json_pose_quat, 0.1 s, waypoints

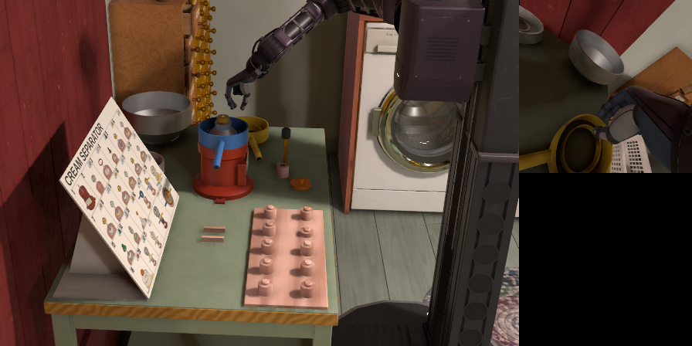R 512 -326 98, 0 0 -100, 91 -41 0, 15, tips 13 26 104, 20 53 106, 5 53 106, -9 34 55, -18 33 50. Base. Camera 370 1648 892, 4 -89 -45, -100 -5 2
{"arm": {"position": [0.512, -0.326, 0.098], "rotation": [0.000, 0.840, 0.543, -0.002], "gripper": 0.015, "thumb": [0.013, 0.026, 0.104], "index": [0.020, 0.053, 0.106], "middle": [0.005, 0.053, 0.106], "ring": [-0.009, 0.034, 0.055], "little": [-0.018, 0.033, 0.050]}, "base": [0.000, 0.000, 0.000]}

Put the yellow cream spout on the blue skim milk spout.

{"arm": {"position": [0.517, -0.348, 0.087], "rotation": [0.000, 0.882, 0.472, -0.003], "gripper": 0.016, "thumb": [0.013, 0.026, 0.105], "little": [-0.018, 0.033, 0.049]}}
